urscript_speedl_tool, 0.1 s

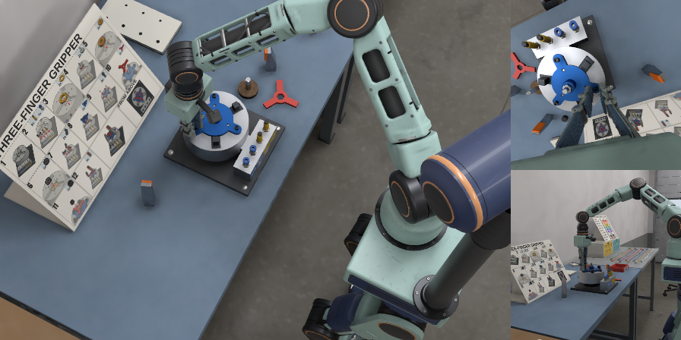R -123 1719 839, 0 100 0, -54 0 -84, 16. Base. Camera 1849, 1 92 39, 100 -1 0

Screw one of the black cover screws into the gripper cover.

speedl(in_tool([0.000, 0.000, 0.000, 0.00, 0.00, -0.02]), a=5)
rq_move(255)
set_base([0.000, 0.000, 0.00])
